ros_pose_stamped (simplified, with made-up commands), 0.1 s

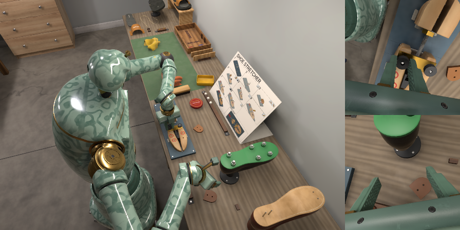R 474 -245 120, 50 29 -82, 50 -87 0, 84. L 349 81 70, 2 -2 -100, 97 26 1, 21. Base. Camera 292 -664 1015, 7 66 -75, 99 -15 -4
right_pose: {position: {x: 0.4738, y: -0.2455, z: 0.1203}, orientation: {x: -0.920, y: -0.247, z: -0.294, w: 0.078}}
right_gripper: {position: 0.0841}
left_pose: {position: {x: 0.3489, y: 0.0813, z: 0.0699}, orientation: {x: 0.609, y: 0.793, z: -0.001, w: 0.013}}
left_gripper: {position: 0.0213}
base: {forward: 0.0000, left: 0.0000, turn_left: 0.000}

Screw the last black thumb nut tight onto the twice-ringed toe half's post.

right_pose: {position: {x: 0.4740, y: -0.2455, z: 0.1200}, orientation: {x: -0.920, y: -0.246, z: -0.294, w: 0.078}}
left_pose: {position: {x: 0.3493, y: 0.0808, z: 0.0696}, orientation: {x: 0.789, y: 0.614, z: 0.005, w: 0.004}}
left_gripper: {position: 0.0001}
